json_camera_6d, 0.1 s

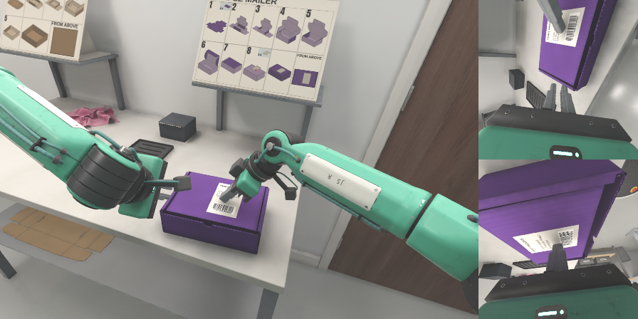R -35 94 615, -61 57 55, -23 54 -81, 0. L -166 72 544, 11 23 97, -20 96 -20, 10. Base. Camera 521, 7 -83 -55
{"right": {"position": [-0.035, 0.094, 0.615], "rotation": [0.759, 0.619, 0.202, -0.227, 0.541, -0.810], "gripper": 0.000}, "left": {"position": [-0.166, 0.072, 0.544], "rotation": [0.973, 0.176, -0.152, -0.205, 0.958, -0.201], "gripper": 0.010}, "base": [0.000, 0.000, 0.000]}

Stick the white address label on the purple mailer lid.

{"right": {"position": [-0.039, 0.108, 0.598], "rotation": [0.759, 0.618, 0.203, -0.226, 0.543, -0.809], "gripper": 0.000}, "left": {"position": [-0.167, 0.072, 0.543], "rotation": [0.973, 0.176, -0.152, -0.205, 0.958, -0.200], "gripper": 0.010}, "base": [0.000, 0.000, 0.000]}
